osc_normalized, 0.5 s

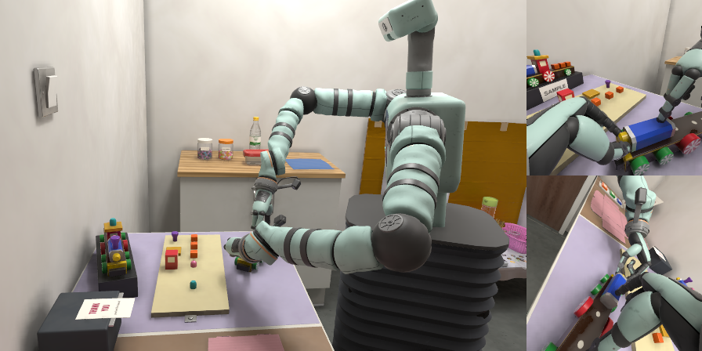R 398 148 63, 0 0 -100, 11 99 0, 59, tips 13 -11 103, 13 85 105, 6 36 62. L 410 261 45, -3 -71 -71, -100 8 -3, 5, tips 14 -27 104, 13 -51 106, 5 -37 54. Base. Camera 145 1145 517, 24 -93 -27, -96 -26 5

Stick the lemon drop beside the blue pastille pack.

[0.004, -0.017, 0.135, 0.000, 0.000, 0.000, -0.33, 0.000, 0.000, 0.000, 0.000, 0.000, 0.000, 0.000, 0.000, 0.000, 0.001, 0.018, 0.005, 0.000, 0.000, 0.000, 0.75, 0.001, 0.039, 0.008, -0.006, -0.058, 0.012, 0.000, 0.000, 0.000, 0.000, 0.000, 0.000]
